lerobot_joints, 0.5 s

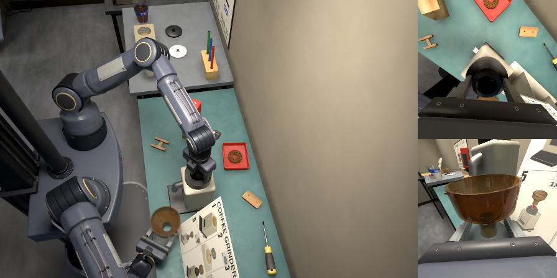R joints 66 67 -3 113 67 62 -15, 310 -244 41, 59 76 -26, 79 -61 0, 72. L joints -19 63 40 75 -51 76 -75, 454 -122 242, 0 0 -100, 58 -81 0, 69. Torso joints 575. Base. Camera 338 -600 1281, 15 50 -85, 98 -20 5
{"right_j1.pos": 65.6, "right_j2.pos": 66.7, "right_j3.pos": -2.7, "right_j4.pos": 113.0, "right_j5.pos": 67.0, "right_j6.pos": 62.3, "right_j7.pos": -15.1, "right_grip.pos": 65, "left_j1.pos": -18.6, "left_j2.pos": 63.2, "left_j3.pos": 39.9, "left_j4.pos": 74.7, "left_j5.pos": -51.1, "left_j6.pos": 75.6, "left_j7.pos": -75.0, "left_grip.pos": 62, "t1.pos": 575.2, "forward.pos": 0.0, "left.pos": 0.0, "turn_left.pos": 0.0}

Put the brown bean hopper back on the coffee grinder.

{"right_j1.pos": 65.1, "right_j2.pos": 67.3, "right_j3.pos": -2.1, "right_j4.pos": 113.0, "right_j5.pos": 68.0, "right_j6.pos": 61.4, "right_j7.pos": -15.4, "right_grip.pos": 34, "left_j1.pos": -24.2, "left_j2.pos": 59.9, "left_j3.pos": 29.0, "left_j4.pos": 74.6, "left_j5.pos": -41.9, "left_j6.pos": 71.0, "left_j7.pos": -12.1, "left_grip.pos": 62, "t1.pos": 575.4, "forward.pos": -0.1, "left.pos": 0.1, "turn_left.pos": 0.0}
